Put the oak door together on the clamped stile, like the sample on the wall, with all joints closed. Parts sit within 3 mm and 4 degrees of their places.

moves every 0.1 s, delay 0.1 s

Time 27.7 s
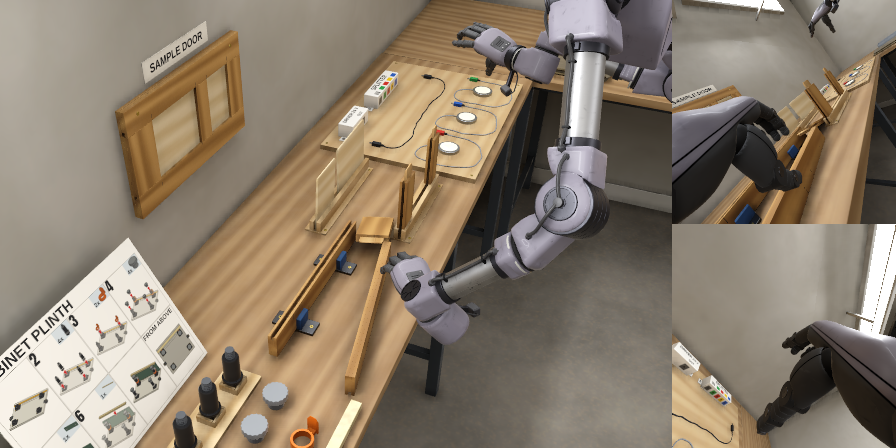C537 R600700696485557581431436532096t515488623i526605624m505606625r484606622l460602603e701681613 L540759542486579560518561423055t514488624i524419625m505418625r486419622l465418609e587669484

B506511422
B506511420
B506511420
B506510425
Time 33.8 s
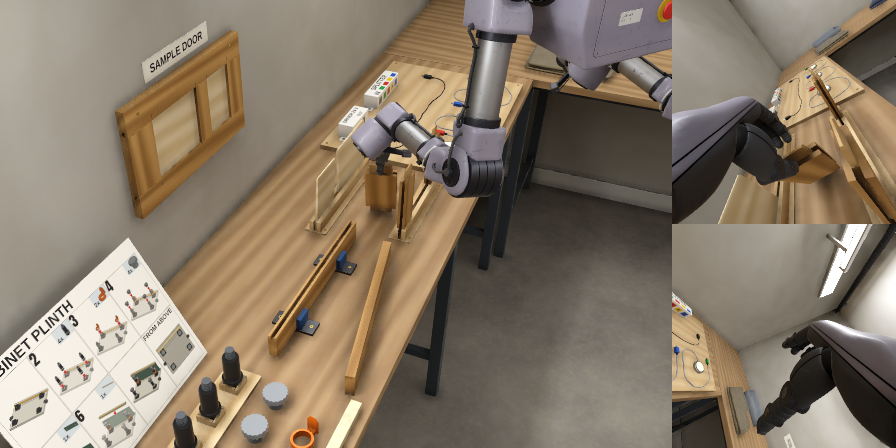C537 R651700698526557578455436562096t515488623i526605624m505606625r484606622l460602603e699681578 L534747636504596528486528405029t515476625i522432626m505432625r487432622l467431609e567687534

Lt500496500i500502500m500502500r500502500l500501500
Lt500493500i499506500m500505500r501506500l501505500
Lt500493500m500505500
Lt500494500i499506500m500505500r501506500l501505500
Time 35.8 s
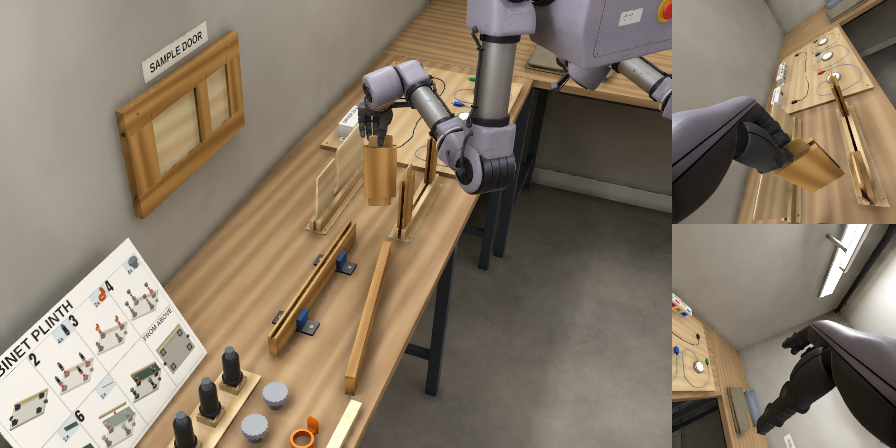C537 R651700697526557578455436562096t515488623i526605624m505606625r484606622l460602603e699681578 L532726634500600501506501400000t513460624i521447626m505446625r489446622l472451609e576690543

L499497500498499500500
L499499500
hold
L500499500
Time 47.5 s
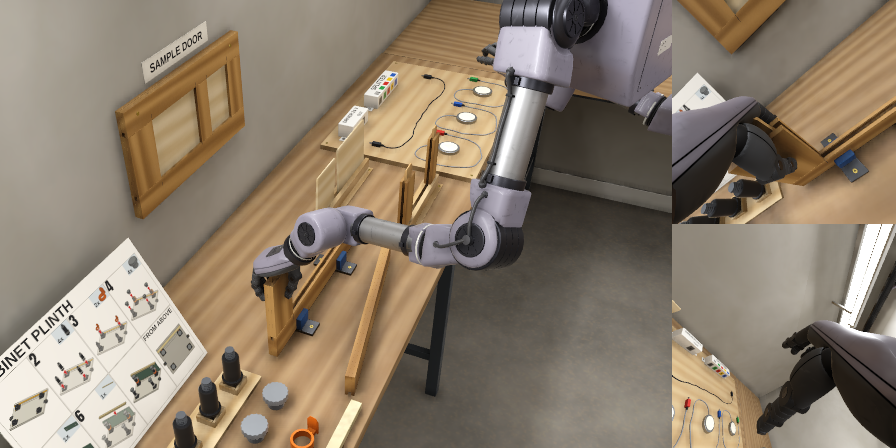C537 R606701667498557582437436543096t515488623i526605624m505606625r484606622l460602603e691681571 L476754527502600499589498454018t515472624i522439625m505439624r488441621l470443609e563682476

Lt500500499i500499500m500499500r500499500
L500499500t500502500i500497500m500497500r500497500l499497500
L501489500t500506500i501493500m500493500r499491500l498491500
L500476500t500509500i501490500m500489501r499488500l497487501
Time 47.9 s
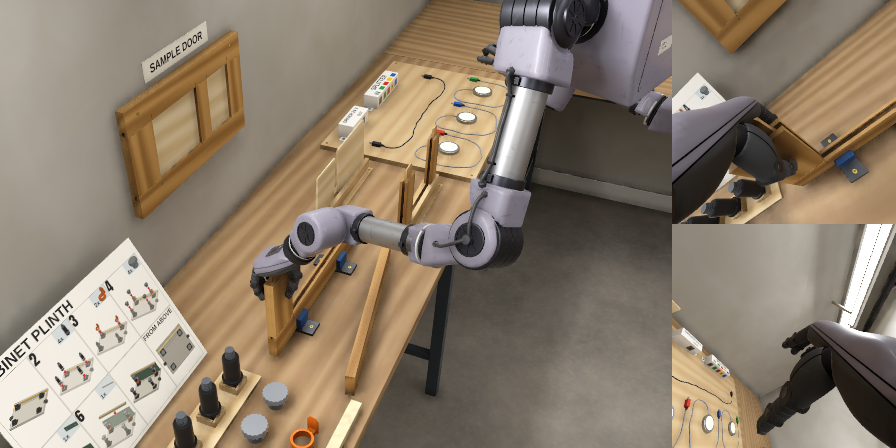C537 R606700667498557582437436543096t515488623i526605624m505606625r484606622l460602603e691681571 L477753527502600499589498454024t515475624i522435625m505436624r488437621l469438609e563681475

L500461500t500507500i501491500m500490501r499489500l498489501
L500455500l498492500
L500457501t500500501i500497501
L501466504500498500500
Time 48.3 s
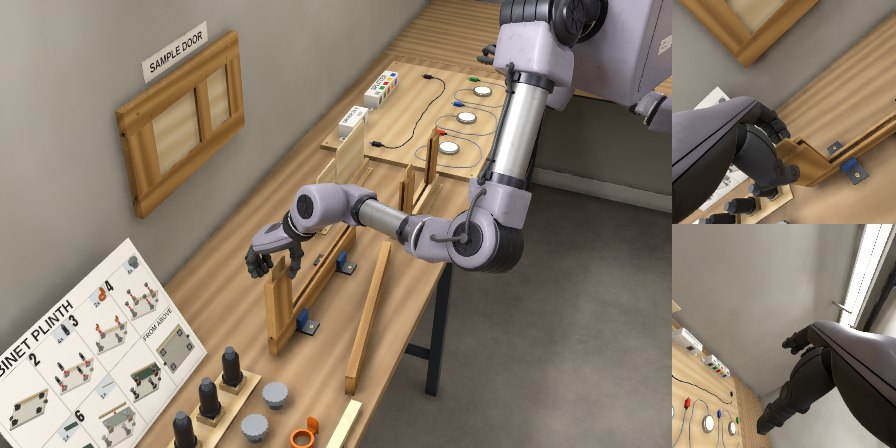C537 R606700667498557582437436543096t515488623i526605624m505606625r484606622l460602603e691681571 L477736527502600499589498454040t515481624i523426625m505426625r487426621l466425609e559674465

L503479513500495499500m500499500
L506490522500491499500
L509495533500486499500
L512496539500483499500
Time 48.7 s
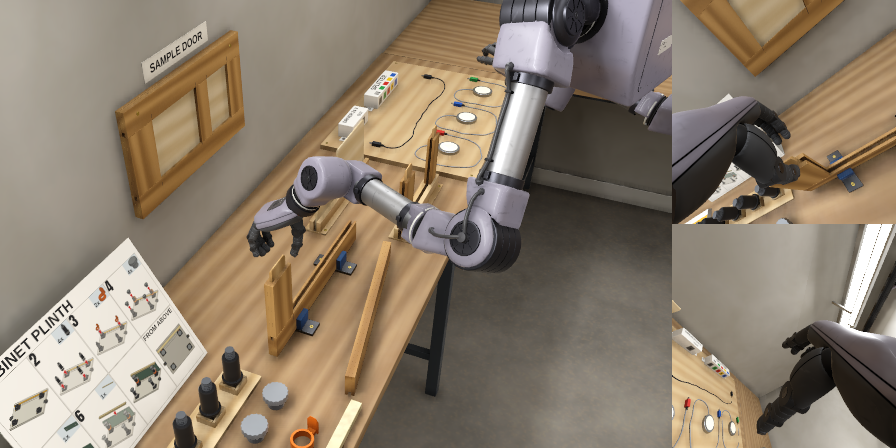C537 R606700667498557582437436543096t515488623i526605624m505606625r484606622l460602603e691681571 L479729535503600499594497466040t515481625i523425626m505425625r487426621l466425609e562680473

L511496539500483500500
L510497534500485500500
L507502524499490500500
L503507513499495500500
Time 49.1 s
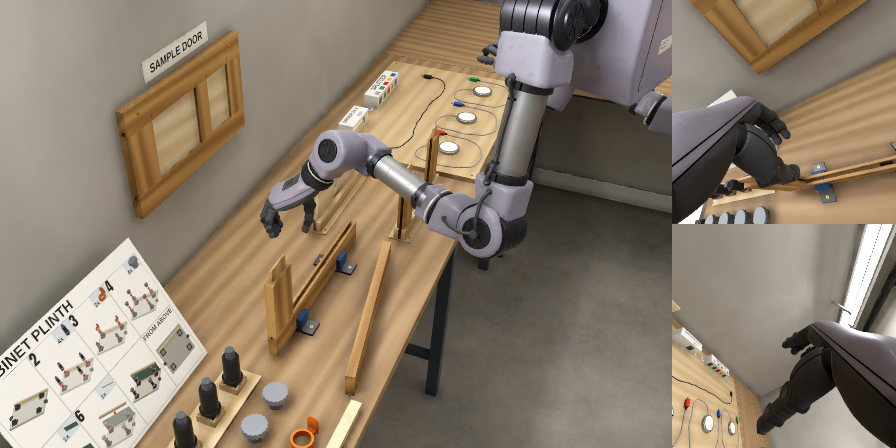C537 R606700667498557582437436543096t515488623i526605624m505606625r484606622l460602603e691681571 L483729550503600500599497487040t515480625i523425626m505425625r487426621l466425609e571690497

L501507505
L500503501500499500500
hold
L500500500
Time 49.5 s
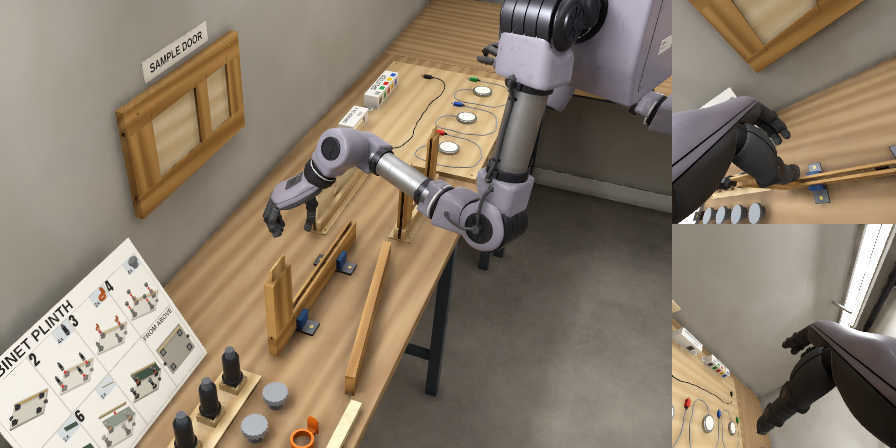C537 R606700667498557582437436543096t515488623i526605624m505606625r484606622l460602603e691681571 L483730551503600500599497488040t515480625i523425626m505425625r487426621l466425609e572690500

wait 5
B501498499
B501491496
B502482491
L502501502 B504471487
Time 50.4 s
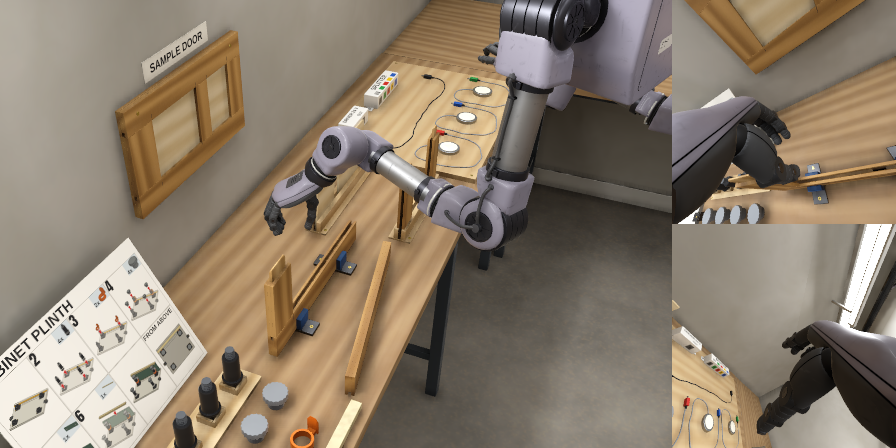C537 R609701670499557582437436544096t515488623i526605624m505606625r484606622l460602603e693681573 L485730555503600500599497487040t515480625i523425626m505425625r487426621l466425609e573690503

B505462483
B506455479
B506447475
B507441473
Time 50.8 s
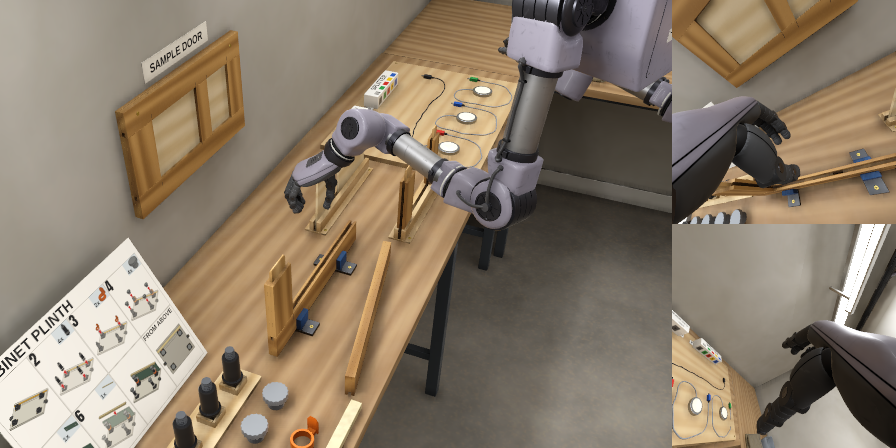C537 R627700685504557582440436548096t515488623i526605624m505606625r484606622l460602603e706681583 L497730578503600499598497481040t515480625i523425626m505425625r487426621l466425609e582690521

B507436471
B508433469
B508429467
B508427466
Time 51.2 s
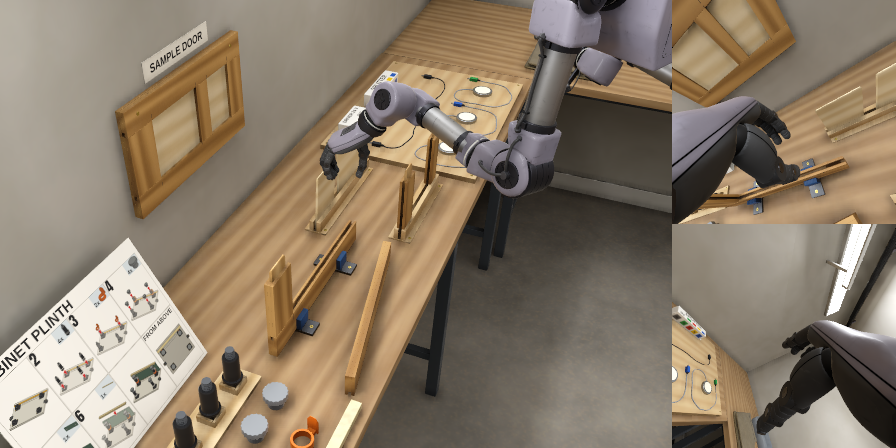C537 R656700707511557581445436553096t515488623i526605624m505606625r484606622l460602603e726681598 L517730611503600499596497473040t515480625i523425626m505425625r487426621l466425609e597690547

B507428466
B508429466
B508433469
B507437471
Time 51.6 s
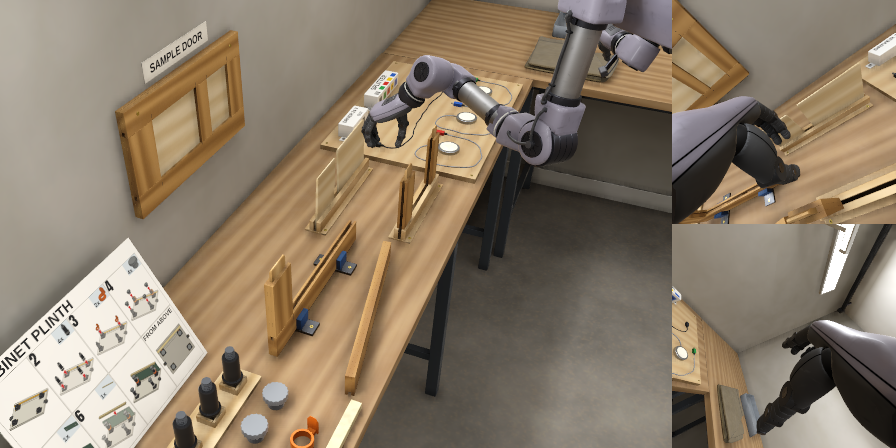C537 R690700727519557580450436558096t515488623i526605624m505606625r484606622l460602603e749681612 L542730645503600499593497464040t515480625i523425626m505425625r487426621l466425609e615690573

B506443473
B506450477
B505458480
B504466484
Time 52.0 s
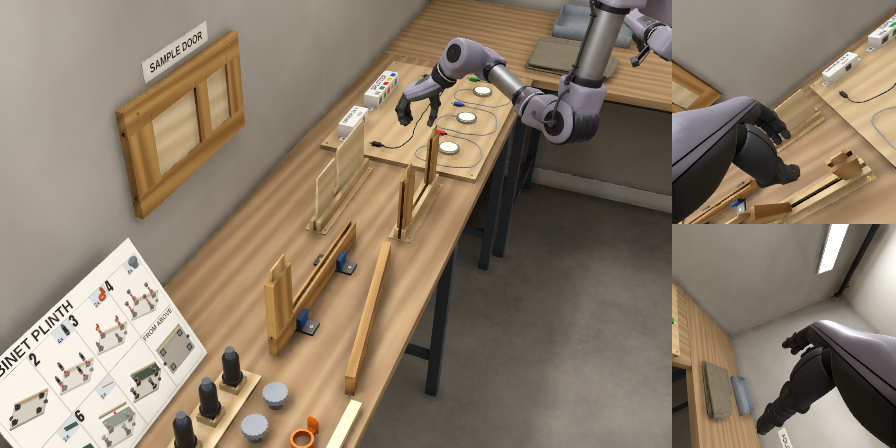C537 R716700739524557579454436561096t515488623i526605624m505606625r484606622l460602603e766681620 L563730668503600499590497457040t515480625i523425626m505425625r487426621l466425609e630690591

B503475488
B503484493
hold
hold
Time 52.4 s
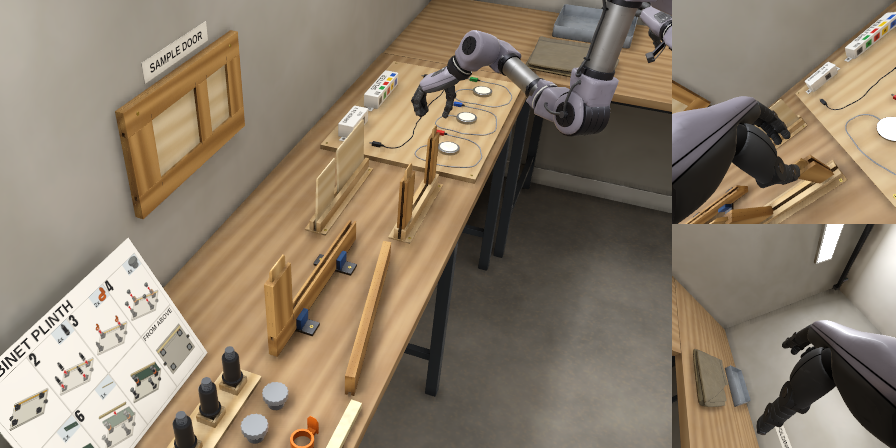C537 R725700743526557578455436562096t515488623i526605624m505606625r484606622l460602603e772681623 L570730675503600499589497455040t515480625i523425626m505425625r487426621l466425609e636690597

hold
hold
hold
L502511500500501500500
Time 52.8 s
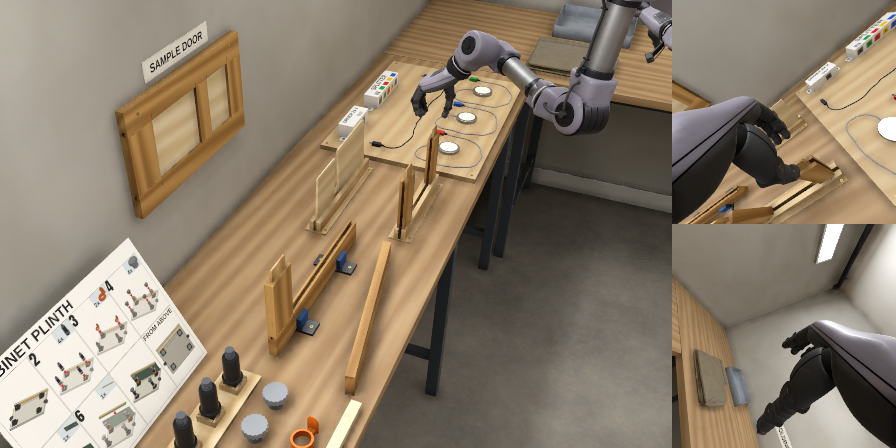C537 R724700743526557578455436562096t515488623i526605624m505606625r484606622l460602603e772681623 L570730675503600499589497455040t515480625i523425626m505425625r487426621l466425609e636690597

L504524501500502500500
L505538501500502500500
L503544501500502500500
L501547500
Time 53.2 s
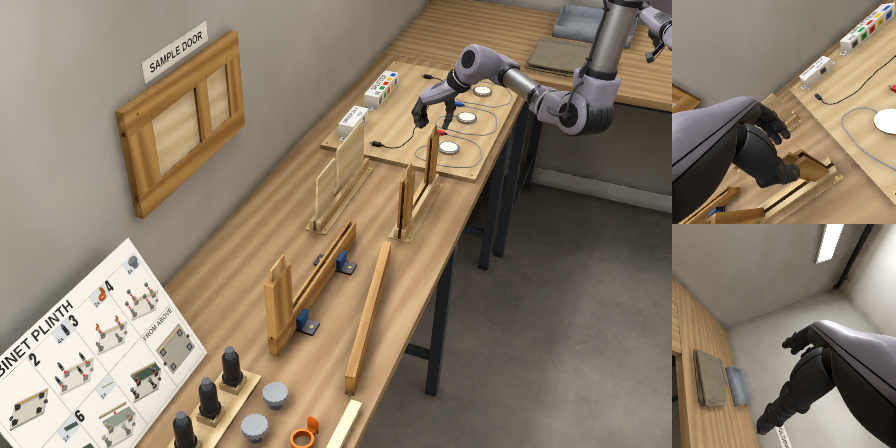C537 R724700743526557578455436562096t515488623i526605624m505606625r484606622l460602603e772681623 L571744675503600498588496453040t515480625i523425626m505425625r487426621l466425609e639691598

L500545500
L500535500
L500525500
L500514500
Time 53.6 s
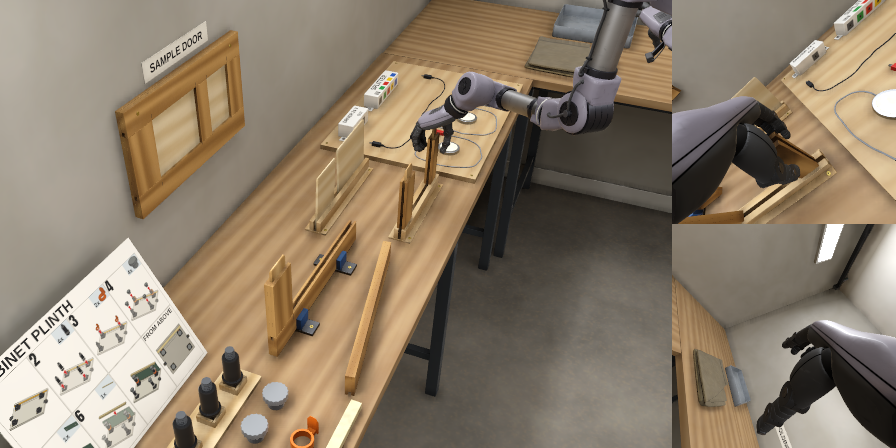C537 R724700743526557578455436562096t515488623i526605624m505606625r484606622l460602603e772681623 L571759675503600498588497452040t515480625i523425626m505425625r487426621l466425609e639691601

hold
hold
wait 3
L498499499
hold
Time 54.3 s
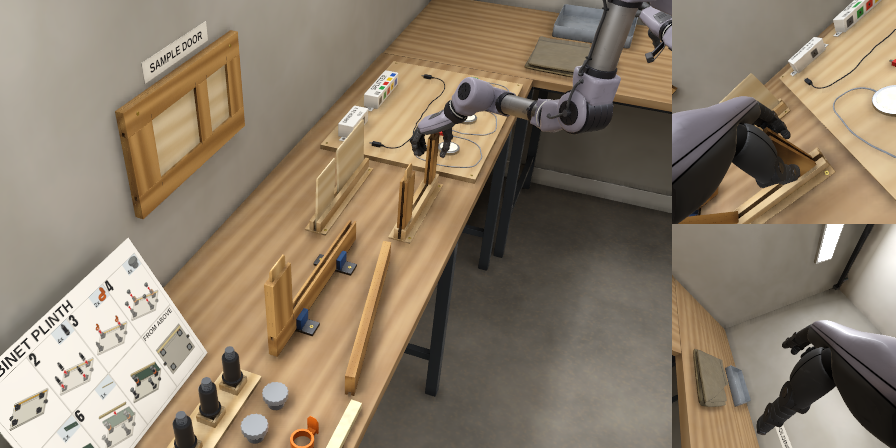C537 R724700743526557578455436562096t515488623i526605624m505606625r484606622l460602603e772681623 L571760675503600498588497452040t515480625i523425626m505425625r487426621l466425609e639691601

L499500499
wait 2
Lt500497499i500503499m500501500r500501500l500502500
Lt500493499i499506499m500505500r500504500l501505500
Lt500491500i499509500m500508500r501508500l502508500
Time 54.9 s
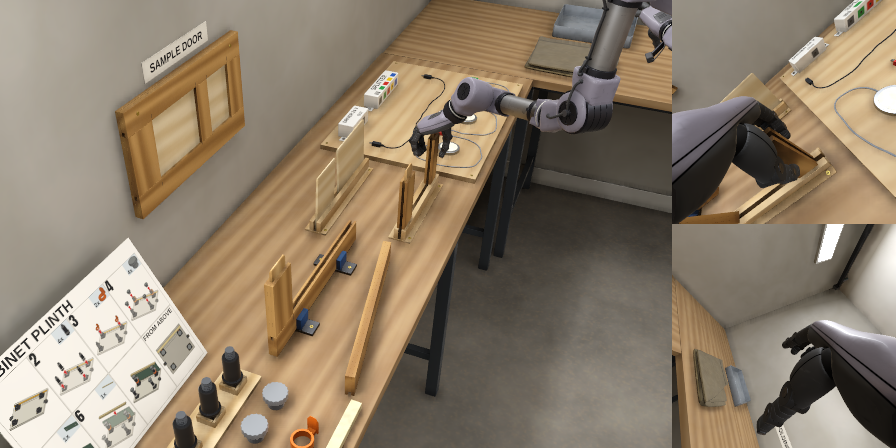C537 R724700743526557578455436562096t515488623i526605624m505606625r484606622l460602603e772681623 L571760675503600498588497452035t515477624i523428625m505427625r487427621l466427609e639691601

Lt500489500i499510500m500510500r501510500l502510500
Lt500494500i499506500l501505500
Lt501488496i500506498m500504499r501506500l501505500
Lt504470487i499515494m500507497l501504500
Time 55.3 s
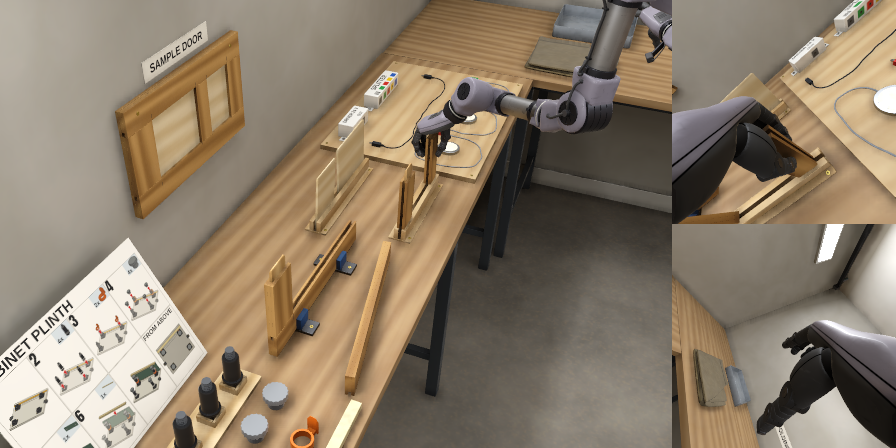C537 R724700743526557578455436562096t515488623i526605624m505606625r484606622l460602603e772681623 L571760675503600498588497452017t515469624i522436625m505436625r488437621l468436609e639691601

Lt507456474i498525489m500512495
L500498500t507456473i498527488m500513494r501507497
L500488500t507456473i498529487m500514494r501508497l500501500
L499478500m500515494l500501500
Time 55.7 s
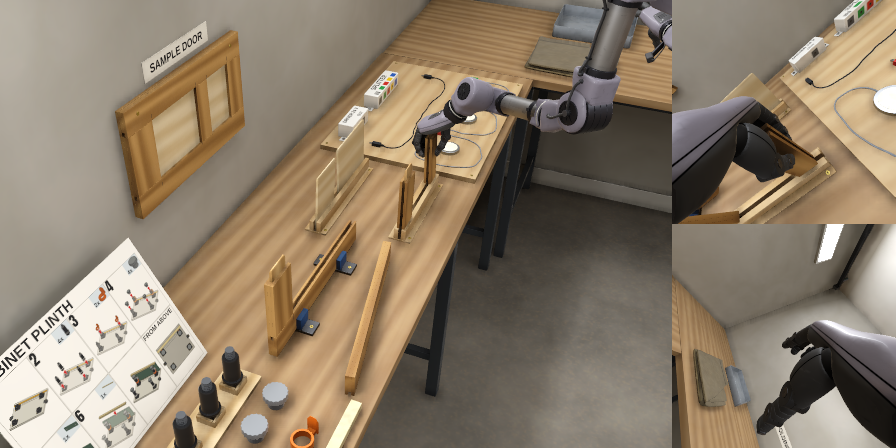C537 R724700743526557578455436562096t515488623i526605624m505606625r484606622l460602603e772681623 L571759675503600498588497452014t515465623i522436625m505437624r488438621l469439609e639691601

L497474499t507458474i498528487m500514494
L493475497500501500500t507460477i498526489m500513495r501507498l500501500
L482480491500504500500t506464480i498523490m500511495r500506498
L470485485500506500500t505466483i498522491
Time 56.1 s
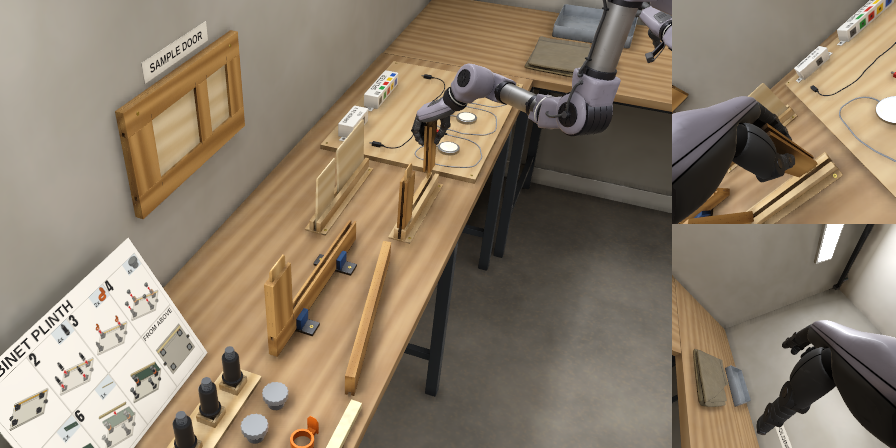C537 R724700743526557578455436562096t515488623i526605624m505606625r484606622l460602603e772681623 L568749674503600499587497450014t515466623i522437625m505437625r488438621l469440609e635690596

L460487479500508500500t505469485i498521492m500510496
L455486477500509500500t504470486i498520492m500509496
L453486476500510500500t504471487i498519493r500505498
L452485476500510500500t504472487
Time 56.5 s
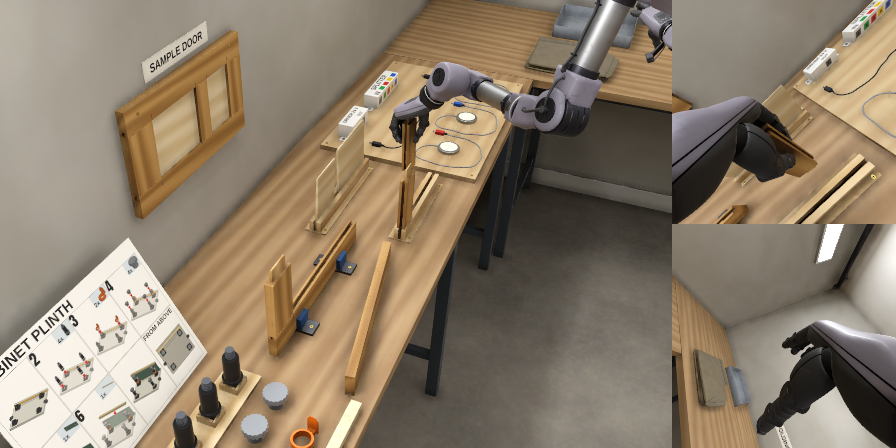C537 R724700743526557578455436562096t515488623i526605624m505606625r484606622l460602603e772681623 L550744665503600498580497440014t515466623i522436625m505437625r488439621l469440609e617683586

L452486475500509500500
L453486475500509500500
L458487478500508500500t503471487
L465489482500507500500
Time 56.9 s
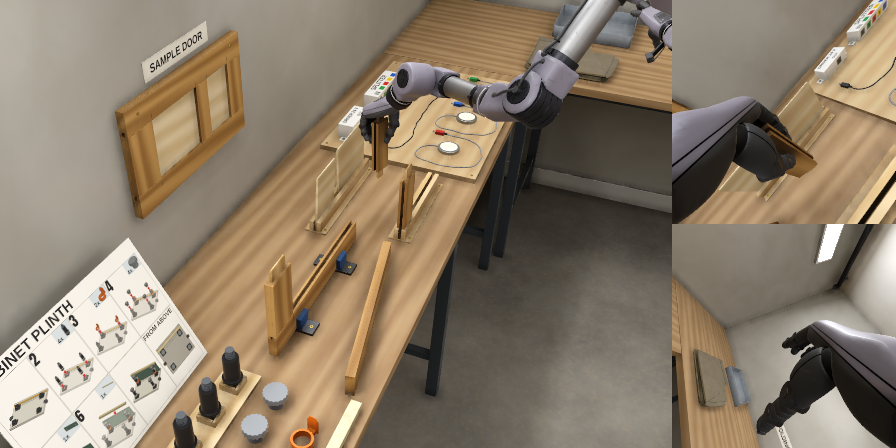C537 R724700743526557578455436562096t515488623i526605624m505606625r484606622l460602603e772681623 L531738655503600498571497430014t515466623i522436625m505437625r488439621l469440609e600671579

L477497489500505500500
L487504494500503500500
L495506497
hold
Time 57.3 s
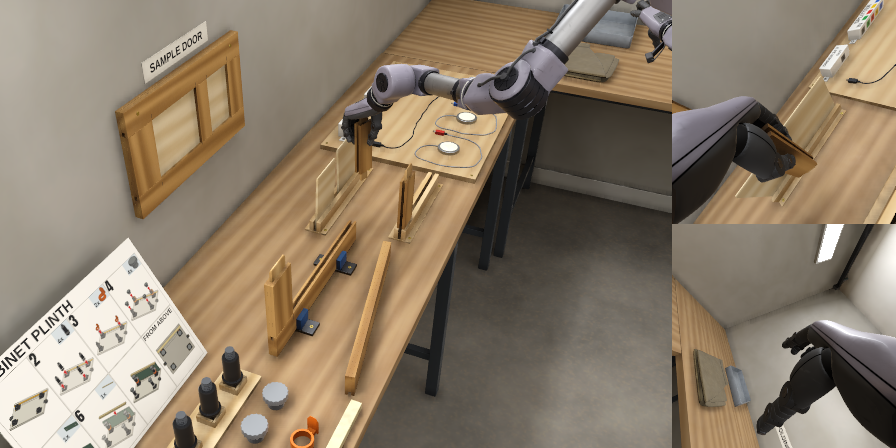C537 R724700743526557578455436562096t515488623i526605624m505606625r484606622l460602603e772681623 L524738651503600498567497426014t515466623i522437625m505437625r488439621l469440609e595668579

hold
hold
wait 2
B500503504
B502509516
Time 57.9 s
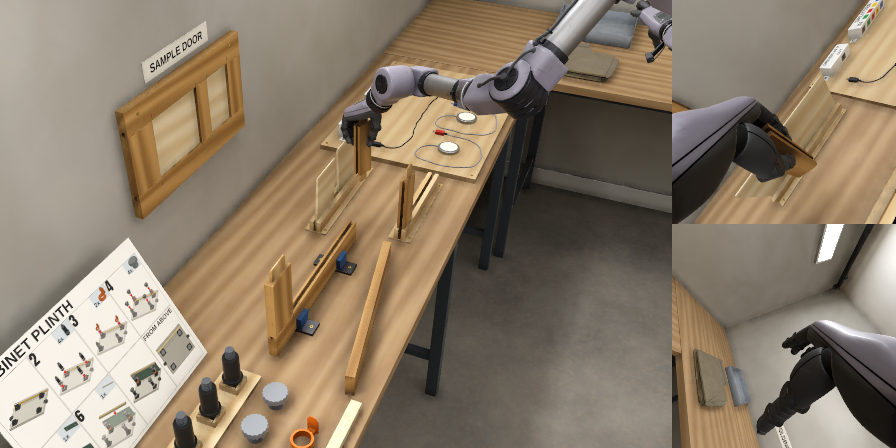C537 R724700743526557578455436562096t515488623i526605624m505606625r484606622l460602603e772681623 L524739651503600498568497427014t515466623i522437625m505437625r488439621l469440609e595668579

B504518534
B506528551
B507535562
B507538567
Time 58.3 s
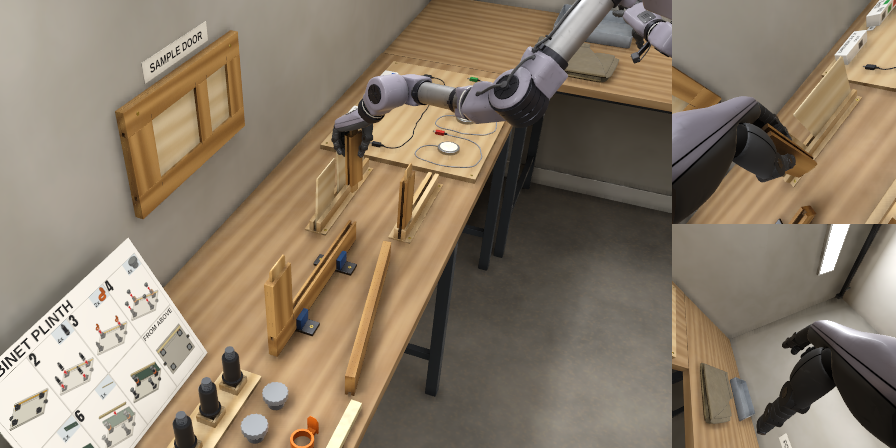C537 R703700742518557580449436557096t515488623i526605624m505606625r484606622l460602603e761681629 L514739630503600498575497434014t515466623i522437625m505437625r488439621l469440609e592668563

B507538569
L500500500 B506535564
B506529554
B504521539
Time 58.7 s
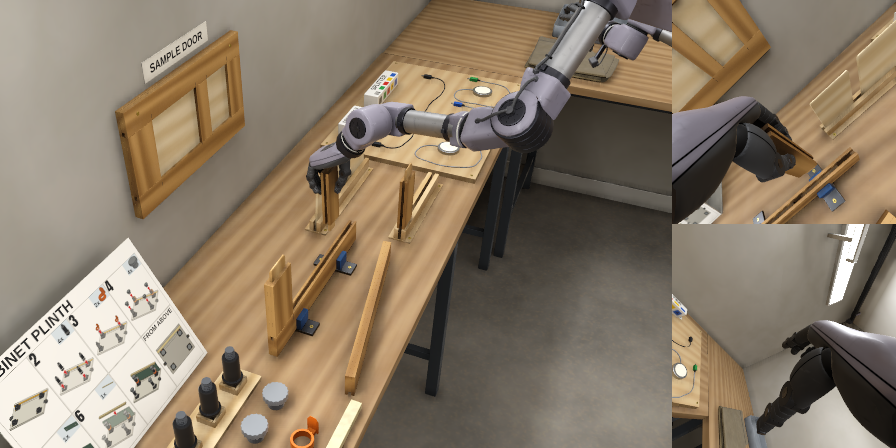C537 R666700735503557582439436547096t515488623i526605624m505606625r484606622l460602603e745681635 L501738589503600499586497449014t515466623i522437625m505437625r488439621l469440609e590668539

B502511521
hold
hold
hold
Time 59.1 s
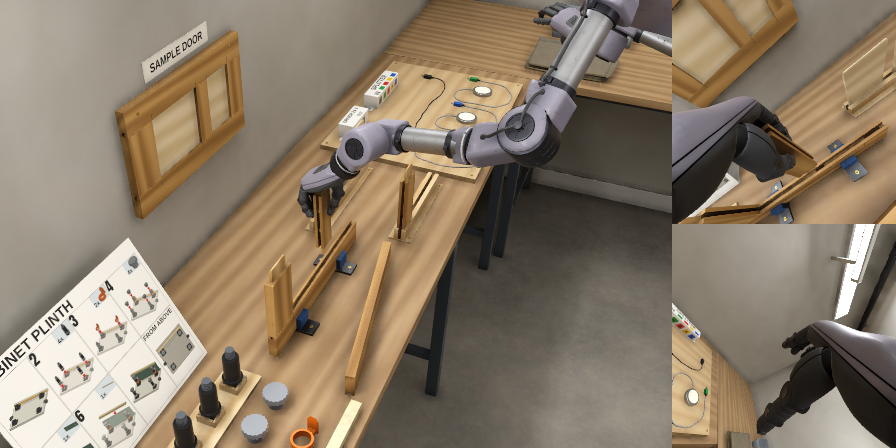C537 R655700732498557582437436543096t515488623i526605624m505606625r484606622l460602603e741681636 L499739577503600499589497454014t515466623i522437625m505437625r488439621l469440609e591668534

hold
Lt503472488
hold
hold
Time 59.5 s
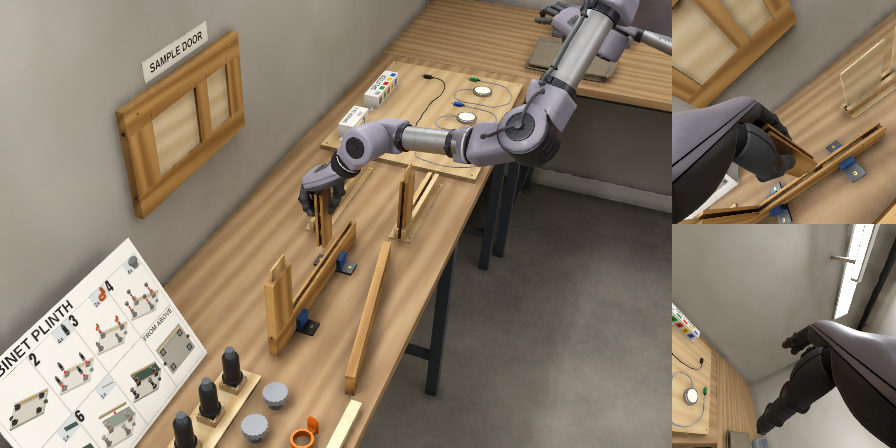C537 R656700732498557582437436543096t515488623i526605624m505606625r484606622l460602603e742681636 L499739578503600499589497454014t515466623i522437625m505438625r488439621l469440609e591668534

L501507501500500501500
L502515502501500502500
L503519502501500502500
L502518502501500502500
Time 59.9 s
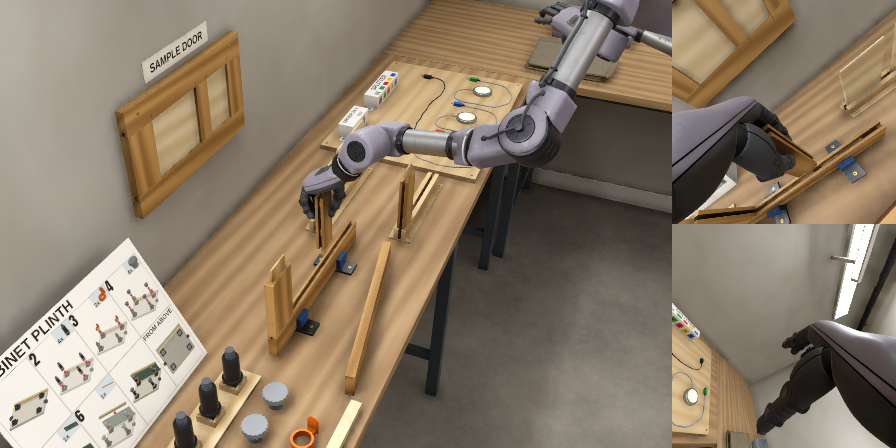C537 R656700732498557582437436543096t515488623i526605624m505606625r484606622l460602603e742681636 L500744578501600500589499454014t515467623i522437625m505438624r488439621l469440609e592671537

L500515501t504471487
L500512501500500501500
L500506500
hold
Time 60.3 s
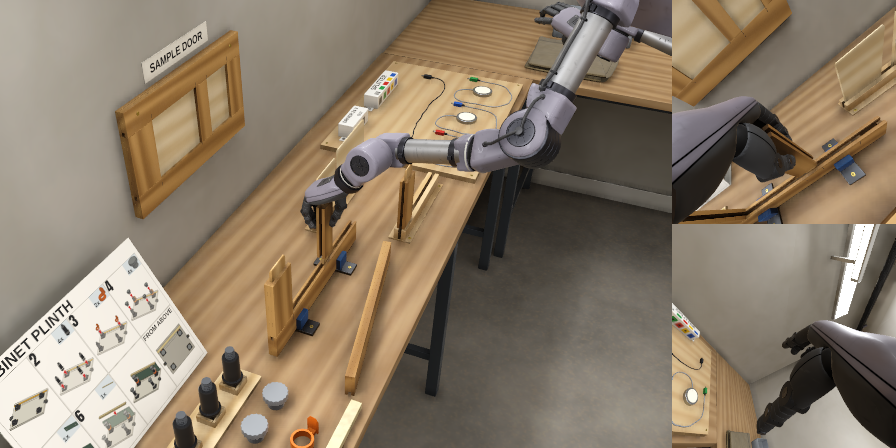C537 R656700732498557582437436543096t515488623i526605624m505606625r484606622l460602603e742681636 L500748578500600500589500454014t515466623i522437625m505438624r488439621l469440609e593673540

Lt504470486i498519492r500505498
L500501500
hold
Lt504469485i498520492
L501505500t504468485
L501509499
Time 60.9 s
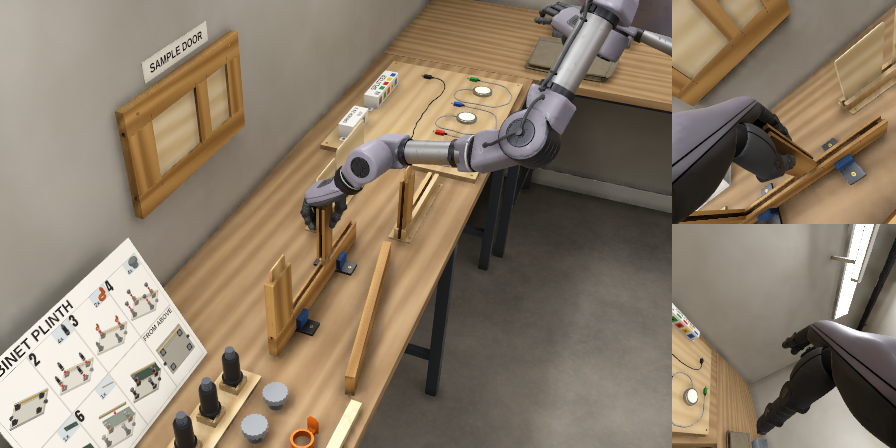C537 R656700732498557582437436543096t515488623i526605624m505606625r484606622l460602603e742681636 L500749579500600500589500454014t515466623i522437625m505438624r488439621l469440609e593674541

L502513499
L504516498
L504518498
L504518498
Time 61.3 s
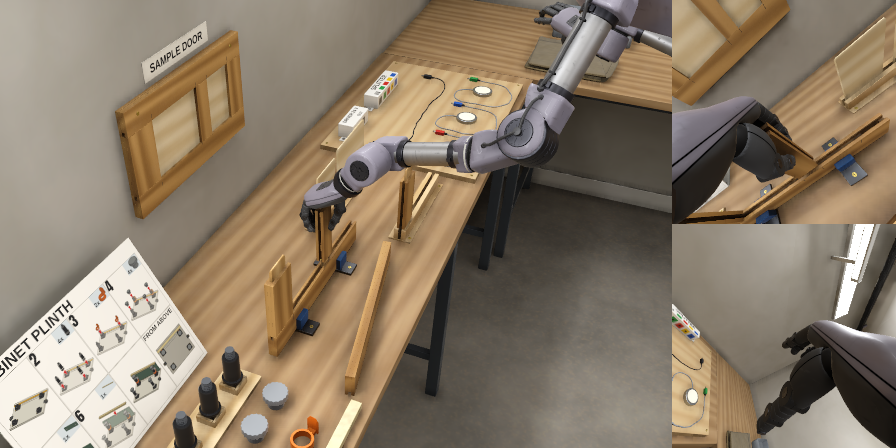C537 R655701732498557582437436543096t515488623i526605624m505606625r484606622l460602603e742681636 L499751579499600500589501454014t515467623i522438625m505438624r488439621l469440609e593674543

L506517498t505464482r500503499
Lt506462480i498519492m500508497
Lt506461480i498520492
L504509498
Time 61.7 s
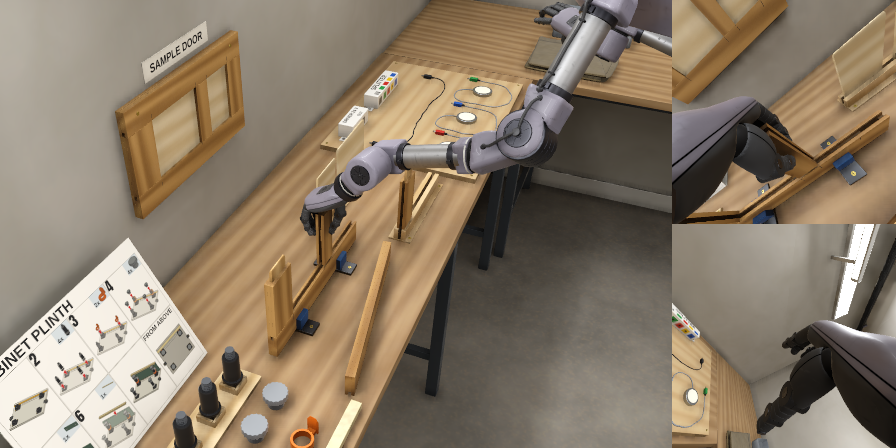C537 R655701732498557582437436543096t515488623i526605624m505606625r484606622l460602603e742681636 L499753579499600500589501454014t515467623i522438624m505439624r488439620l469440609e593675544

hold
L505512498t506463481
L506516498t505464482i498519492
L507519498
L507518498t505465483i498519493m500508497
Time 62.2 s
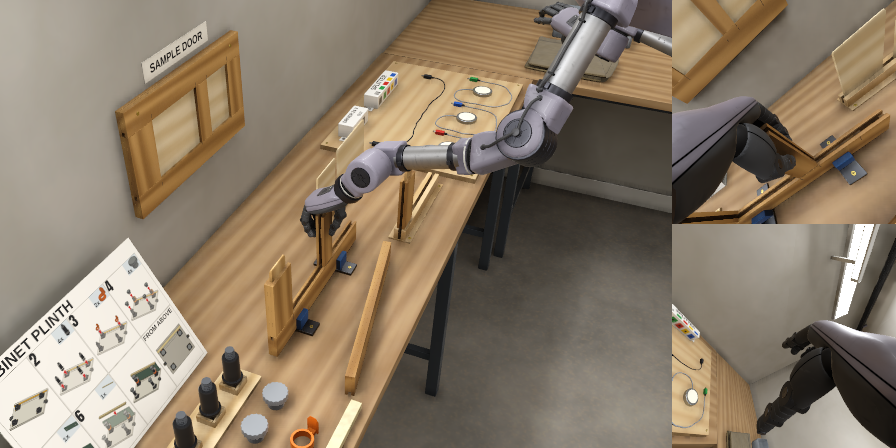C537 R655700732498557582437436543096t515488623i526605624m505606625r484606622l460602603e742681636 L499755579499600500589501454014t515467623i522438624m505439624r488439620l469440609e593676545

L508518497
hold
hold
L504509499t502481493i499509497m500504499r500501500
L501501500t500501500i500501500m500501500r500501500
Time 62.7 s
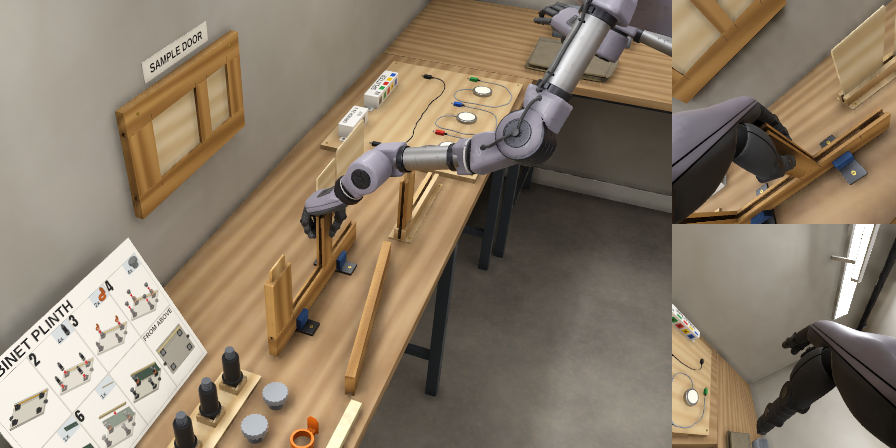C537 R655701732498557582437436543096t515488623i526605624m505606625r484606622l460602603e742681636 L499755579499600500589501454014t515467623i522438625m505439624r488440620l469440609e593676545

L500500500i500500499m500500499r500499500l500499500
Li500499500m500499500
Lt500499500r500498500l500498500
L500498500t500500499i500499500m500498500l500498500
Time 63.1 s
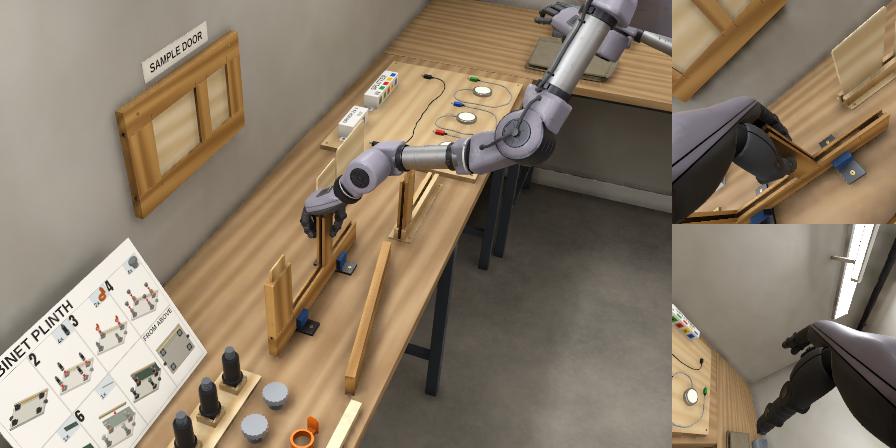C537 R656700732498557582437436543096t515488623i526605624m505606625r484606622l460602603e742681636 L499754579500600500589500454018t515470624i522437625m505438624r488439621l469440609e593676545

L500489500t500504499i500496500m500495500r500495500l499495500
L500477499t500510500i501491500m500491501r499491500l498491500
L499463499t500511501i501490501m500490501r499490501l498490500
L500455500t500507501m500493501r499493501l498491500
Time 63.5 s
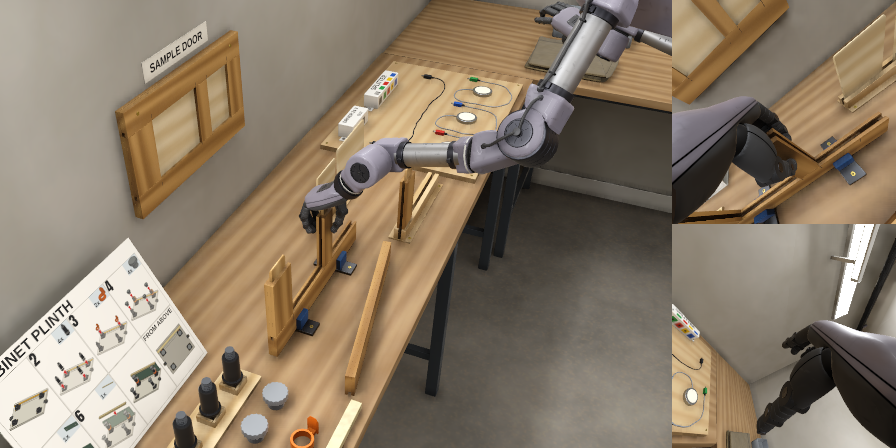C537 R656700732498557582437436543096t515488623i526605624m505606625r484606622l460602603e742681636 L500746578500600500589500454035t515479624i523428625m505429625r487430621l467430609e593672539

L501451502i500498500r500496501
L504454504r500498500
L510463510t501499500
L518473517500500499500
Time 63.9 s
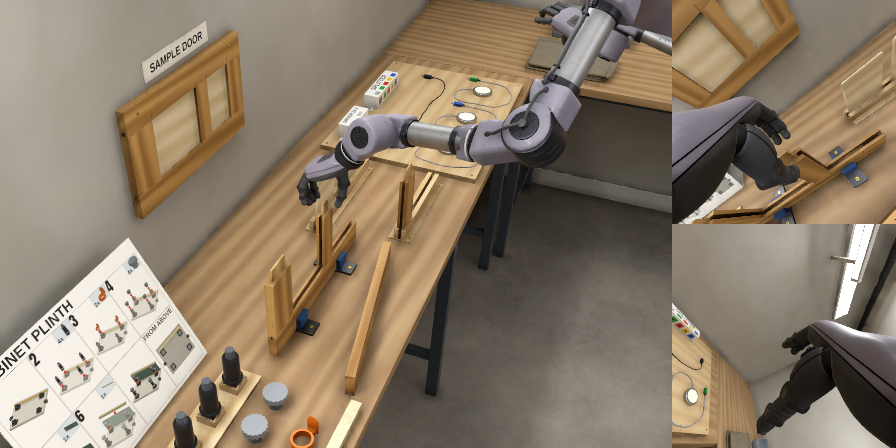C537 R656700732498557582437436543096t515488623i526605624m505606625r484606622l460602603e742681636 L501729580499600500589500454041t514481624i523426625m505426625r487426622l466425609e591662526

L529487527
L536495534500500499500
L540500537
L540500538500500499500
